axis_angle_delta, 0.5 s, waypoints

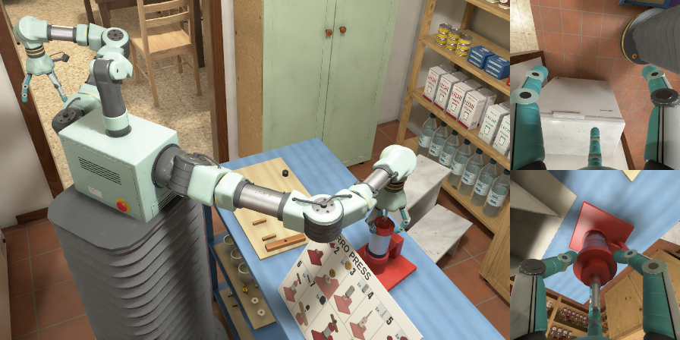R 337 -673 218, 0 0 -100, 89 -46 0, 61, tips 0 -38 146, 33 19 146, -34 19 146. L 223 561 349, 0 0 -100, 0 -100 0, 142, tips 0 82 147, 71 -41 147, -71 -41 147. Base. Camera -704 -867 1246, 66 40 -64, 51 -86 -1

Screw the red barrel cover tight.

right position: 0.0 0.1 0.0; rotation: 0.00 0.00 1.00 26.7; gripper: 7.1; thumb: 0.0 -0.6 0.0; index: 0.4 0.3 0.0; middle: -0.5 0.3 0.0
left position: 0.0 0.0 0.0; rotation: -0.73 -0.62 0.29 0.1
base: 0.0 0.0 0.0
